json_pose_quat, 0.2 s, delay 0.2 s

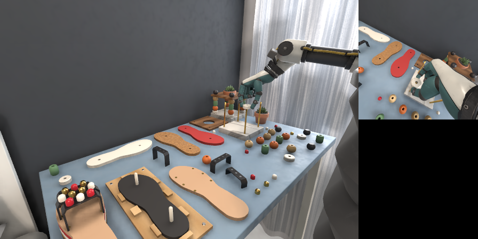R 470 -386 146, 0 31 -95, 100 0 0, 17, tips 15 23 124, 15 66 125, 6 44 67, -10 41 60, -22 41 55. Base. Camera 133 293 346, 69 -64 -33, -69 -72 -4
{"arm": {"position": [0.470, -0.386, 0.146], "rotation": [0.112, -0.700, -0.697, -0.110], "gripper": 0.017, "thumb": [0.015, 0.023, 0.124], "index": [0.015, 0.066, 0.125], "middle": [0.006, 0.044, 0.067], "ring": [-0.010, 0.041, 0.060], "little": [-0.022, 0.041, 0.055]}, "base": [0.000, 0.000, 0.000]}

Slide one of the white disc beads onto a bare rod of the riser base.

{"arm": {"position": [0.471, -0.385, 0.088], "gripper": 0.001, "thumb": [0.014, 0.028, 0.124], "index": [0.015, 0.061, 0.124], "middle": [0.006, 0.044, 0.068]}}
